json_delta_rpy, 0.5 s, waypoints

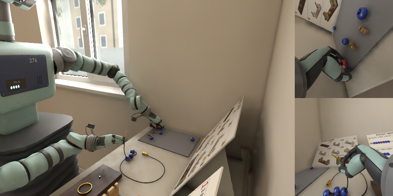R 429 88 895, 70 61 -36, 70 -49 52, 0, tips 15 34 90, 16 44 91, 6 38 53. L 497 408 807, 6 42 -91, -99 16 0, 14, tips 14 -21 91, 14 -58 92, 6 -36 62. Base. Camera 658 -462 1242, -24 93 -27, 97 24 0

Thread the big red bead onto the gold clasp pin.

{"right": {"thumb": {"thumb_x": 1.0, "thumb_y": 8.2, "thumb_z": -4.9}, "index": {"index_x": 1.7, "index_y": -8.0, "index_z": -5.5}, "middle": {"middle_x": 0.0, "middle_y": -0.5, "middle_z": 0.7}}, "left": {"position": {"x": 0.3, "y": 0.9, "z": 0.2}, "grip": 0.11, "thumb": {"thumb_x": 0.0, "thumb_y": -3.3, "thumb_z": -0.4}, "index": {"index_x": 0.5, "index_y": 5.1, "index_z": -1.1}, "middle": {"middle_x": 0.0, "middle_y": 0.2, "middle_z": -0.5}}, "base": {"forward": 0.0, "left": 0.1, "turn_left": 0.0}}
